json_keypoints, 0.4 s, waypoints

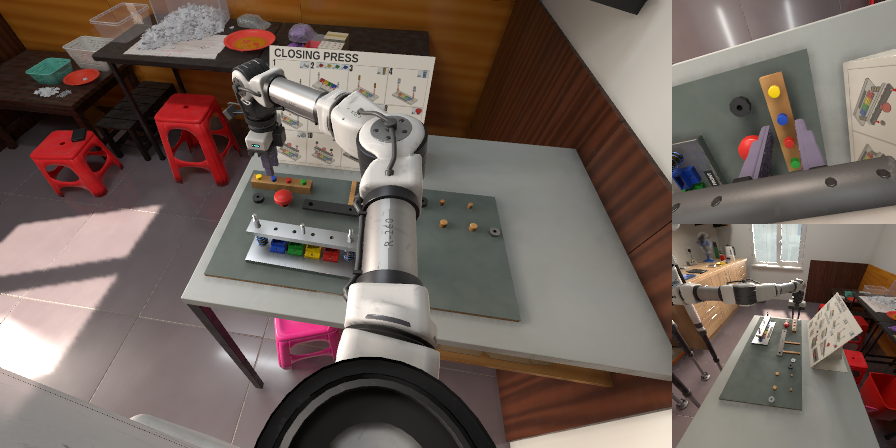R 786 356 879, 1 0 -100, 99 11 1, 27. Base. Camera 242 22 1414, 60 18 -78, 29 -96 0
{"arm": {"points": [785.2, 356.1, 999.1, 762.3, 353.3, 879.0, 809.5, 358.4, 879.3]}, "base": [0.0, 0.0, 0.000]}

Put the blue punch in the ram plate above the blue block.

{"arm": {"points": [783.0, 355.1, 965.2, 759.9, 352.2, 845.2, 807.1, 357.2, 845.3]}, "base": [0.0, 0.1, 0.000]}
